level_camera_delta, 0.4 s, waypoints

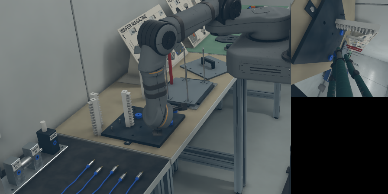R -39 777 1394, -4 49 87, -81 -52 26, 31. Base. Camera 841, -5 45 89, 99 10 0

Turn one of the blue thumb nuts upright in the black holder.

R495520481522488489497 B500501500
